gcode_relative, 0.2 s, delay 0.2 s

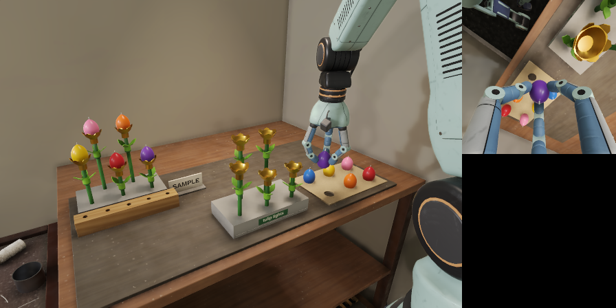R 264 -270 134, 0 -1 -100, 97 -25 0, 29, tips 0 -22 146, 20 12 146, -19 11 146. Base. Camera 31 407 452, 57 -71 -41, -79 -62 -2

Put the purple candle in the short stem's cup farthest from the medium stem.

G91 G1 X14.8 Y31.6 Z28.0 A-0.5 B0.0 C4.5 S13.7
